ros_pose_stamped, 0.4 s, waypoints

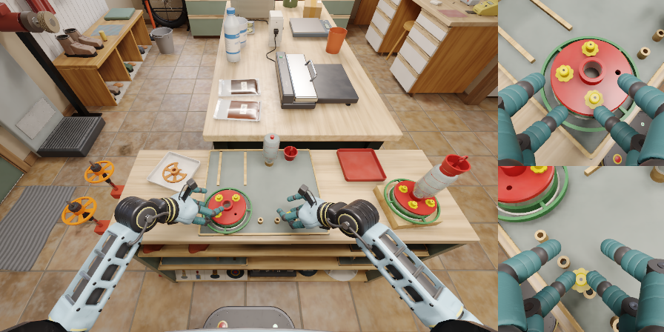R 418 -123 81, 45 51 -74, 75 -66 0, 36, tips 19 -26 131, 19 26 131, -19 12 132, -19 -13 132. L 425 120 101, 46 -52 -72, -74 -68 1, 66, tips 19 42 131, 19 -41 131, -19 -21 131, -19 21 131. Base. Head 0 53. Camera 126 -2 685, 61 0 -80, 0 -100 0
right_pose: {position: {x: 0.4180, y: -0.1233, z: 0.0808}, orientation: {x: -0.847, y: -0.387, z: -0.332, w: 0.149}}
right_gripper: {position: 0.0357}
right_thumb: {thumb_x: 0.0186, thumb_y: -0.0259, thumb_z: 0.1312}
right_index: {index_x: 0.0186, index_y: 0.0260, index_z: 0.1309}
right_middle: {middle_x: -0.0186, middle_y: 0.0124, middle_z: 0.1323}
right_ring: {ring_x: -0.0186, ring_y: -0.0126, ring_z: 0.1324}
left_pose: {position: {x: 0.4249, y: 0.1202, z: 0.1009}, orientation: {x: 0.849, y: -0.371, z: 0.343, w: 0.158}}
left_gripper: {position: 0.0663}
left_thumb: {thumb_x: 0.0186, thumb_y: 0.0415, thumb_z: 0.1313}
left_index: {index_x: 0.0186, index_y: -0.0410, index_z: 0.1312}
left_middle: {middle_x: -0.0186, middle_y: -0.0210, middle_z: 0.1310}
left_ring: {ring_x: -0.0186, ring_y: 0.0210, ring_z: 0.1312}
base: {forward: 0.0000, left: 0.0000, turn_left: 0.000}
head: {pan: -0.001, tilt: 0.920}

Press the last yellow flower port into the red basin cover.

right_pose: {position: {x: 0.4225, y: -0.0233, z: 0.1006}, orientation: {x: -0.826, y: -0.428, z: -0.324, w: 0.169}}
right_gripper: {position: 0.0358}
right_thumb: {thumb_x: 0.0186, thumb_y: -0.0257, thumb_z: 0.1314}
right_index: {index_x: 0.0186, index_y: 0.0263, index_z: 0.1310}
right_middle: {middle_x: -0.0186, middle_y: -0.0009, middle_z: 0.1272}
right_ring: {ring_x: -0.0186, ring_y: 0.0006, ring_z: 0.1274}
left_pose: {position: {x: 0.4246, y: 0.1874, z: 0.1125}, orientation: {x: 0.850, y: -0.368, z: 0.343, w: 0.157}}
left_gripper: {position: 0.0668}
left_thumb: {thumb_x: 0.0186, thumb_y: 0.0417, thumb_z: 0.1313}
left_index: {index_x: 0.0186, index_y: -0.0413, index_z: 0.1312}
left_middle: {middle_x: -0.0186, middle_y: -0.0209, middle_z: 0.1311}
left_ring: {ring_x: -0.0186, ring_y: 0.0209, ring_z: 0.1313}
base: {forward: -0.0001, left: -0.0001, turn_left: 0.000}
